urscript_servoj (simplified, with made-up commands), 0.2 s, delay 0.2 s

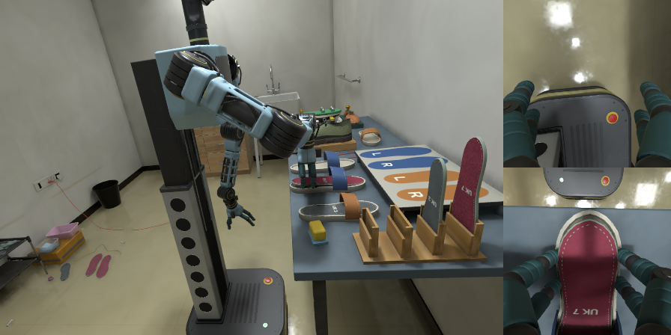R joints 54 14 -89 92 56 -84 -12, 357 21 838, -4 1 -100, -3 100 1, 59, tips 18 -37 131, 19 39 131, -19 39 131, -19 -37 131. L joints -2 16 -113 35 -17 -40 -55, 14 275 496, 16 24 -96, 99 -7 14, 112, tips 19 66 131, 19 -66 131, -19 -66 131, -19 66 131. Torso joints 779. Base. Camera 309 -915 1281, -15 92 -37, 98 11 -14
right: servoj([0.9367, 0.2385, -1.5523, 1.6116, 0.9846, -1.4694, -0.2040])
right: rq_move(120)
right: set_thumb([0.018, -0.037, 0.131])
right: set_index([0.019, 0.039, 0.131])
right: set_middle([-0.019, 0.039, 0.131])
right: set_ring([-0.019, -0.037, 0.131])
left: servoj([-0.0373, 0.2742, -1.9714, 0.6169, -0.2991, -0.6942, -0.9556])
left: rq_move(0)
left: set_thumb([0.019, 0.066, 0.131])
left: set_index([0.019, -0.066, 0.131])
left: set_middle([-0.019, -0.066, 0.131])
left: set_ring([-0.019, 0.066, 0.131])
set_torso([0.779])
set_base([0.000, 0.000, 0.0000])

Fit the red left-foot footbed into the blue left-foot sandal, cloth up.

right: servoj([0.9387, 0.2445, -1.5505, 1.6206, 0.9849, -1.4726, -0.2017])
right: rq_move(116)
right: set_thumb([0.018, -0.039, 0.131])
right: set_index([0.019, 0.041, 0.131])
right: set_middle([-0.019, 0.041, 0.131])
right: set_ring([-0.019, -0.039, 0.131])
left: servoj([-0.0369, 0.2743, -1.9713, 0.6171, -0.2984, -0.6939, -0.9564])
